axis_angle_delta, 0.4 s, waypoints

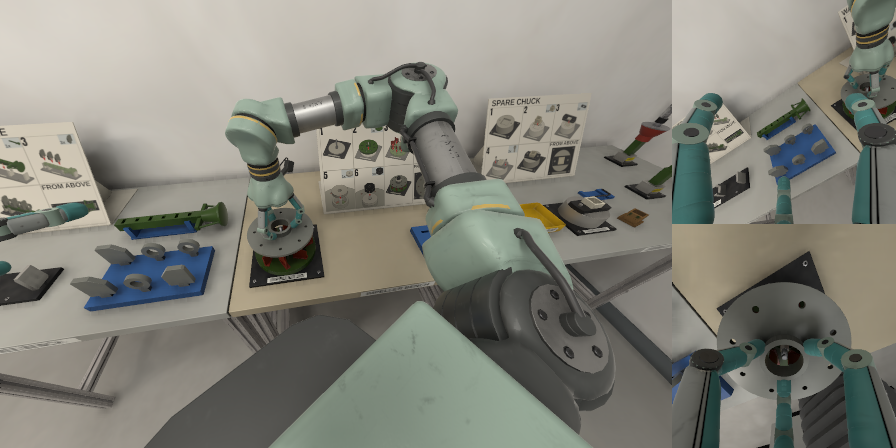R 474 -189 118, 0 0 -100, -100 -3 0, 49, tips 0 -32 146, 28 17 146, -28 16 146. L 466 125 348, 73 -56 -40, -61 -79 0, 142, tips 0 82 147, 71 -41 147, -71 -41 147. Base. Head -40 46. Camera 89 -51 518, 54 -45 -72, -64 -77 0

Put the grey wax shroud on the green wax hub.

right position: 0.0 0.0 -1.1; rotation: 0.52 -0.82 0.22 0.3; gripper: 3.5; thumb: 0.0 1.5 -0.5; index: -1.9 -1.3 -0.8; middle: 2.0 -1.0 -0.8
left position: 0.0 0.0 0.0; rotation: 0.74 -0.65 -0.16 0.1
base: 0.0 0.0 0.0
